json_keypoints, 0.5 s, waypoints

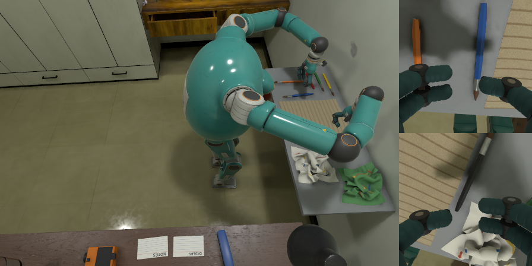R 493 -194 944, 0 0 -100, 46 -89 0, 26, tips 0 -22 129, 12 21 131, -12 21 131. L 415 139 917, 0 -1 -100, 6 -100 1, 26, tips 0 22 129, 12 -21 130, -12 -21 130. Base. Camera -124 -741 1840, -3 53 -85, 100 -2 -5
{"right": {"points": [493.6, -194.3, 1063.5, 482.6, -174.0, 943.5, 503.9, -215.0, 943.5], "thumb": [0.0, -22.4, 129.4], "index": [11.5, 20.9, 131.0], "middle": [-11.5, 20.9, 131.0]}, "left": {"points": [414.8, 140.4, 1036.5, 416.7, 115.9, 916.8, 414.0, 162.1, 916.3], "thumb": [0.0, 22.3, 129.2], "index": [11.5, -21.1, 130.4], "middle": [-11.5, -21.1, 130.4]}, "base": [0.0, 0.0, 0.000]}

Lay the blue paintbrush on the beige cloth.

{"right": {"points": [506.5, -194.5, 1005.3, 505.8, -171.3, 885.4, 506.9, -217.1, 885.3], "thumb": [0.0, -22.8, 129.4], "index": [11.5, 20.8, 130.3], "middle": [-11.5, 20.8, 130.3]}, "left": {"points": [418.1, 115.7, 1009.8, 420.3, 90.7, 890.3, 417.1, 136.1, 889.3], "thumb": [0.0, 22.8, 129.1], "index": [11.5, -21.2, 130.7], "middle": [-11.5, -21.2, 130.7]}}
